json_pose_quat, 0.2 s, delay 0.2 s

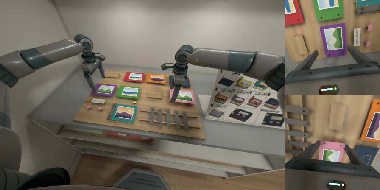R 616 -106 45, 0 0 -100, 100 0 0, 109. L 625 380 63, 0 0 -100, -100 0 0, 128. Base. Head 9 47. Camera 135 13 529, 67 10 -73, 15 -99 0
{"right": {"position": [0.616, -0.106, 0.045], "rotation": [0.001, -0.707, -0.708, -0.002], "gripper": 0.109}, "left": {"position": [0.625, 0.380, 0.063], "rotation": [0.001, 0.708, -0.706, 0.001], "gripper": 0.128}, "base": [0.000, 0.000, 0.000], "head": [0.150, 0.819]}

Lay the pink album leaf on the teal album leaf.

{"right": {"position": [0.569, -0.012, 0.070], "rotation": [0.000, -0.706, -0.708, 0.000], "gripper": 0.100}}
